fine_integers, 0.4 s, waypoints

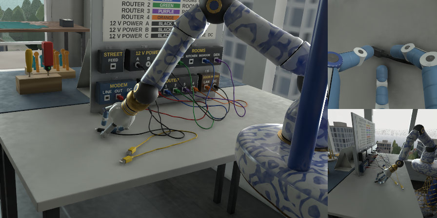R 546 419 820, 66 26 -70, -65 -27 -71, 28, tips 0 -23 146, 20 10 146, -19 10 146. Base. Camera -618 801 1315, 84 -43 -32, -43 -90 7
54580,41950,81968,-20165,13589,-5755,2836,0,-2254,14629,1951,1042,14608,-1933,1025,14590,0,0,0

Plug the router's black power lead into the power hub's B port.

54570,41912,82688,-20177,13591,-5750,3204,0,-2202,14662,2128,1379,14682,-2100,1328,14678,6,1,1
